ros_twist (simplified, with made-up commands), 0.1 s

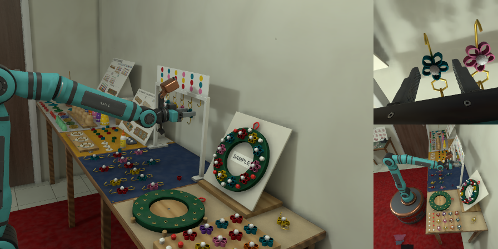R 862 -9 287, 100 0 2, 0 100 1, 56. Base. Camera 91 -1139 601, 54 80 -26, 84 -54 6

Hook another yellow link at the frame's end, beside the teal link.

twist: {linear: {x: -0.034, y: 0.001, z: -0.003}, angular: {x: 0.01, y: 0.11, z: 0.00}}
gripper: {position: 0.056}
cmd_vel: {linear: {x: 0.000, y: 0.000}, angular: {z: 0.00}}
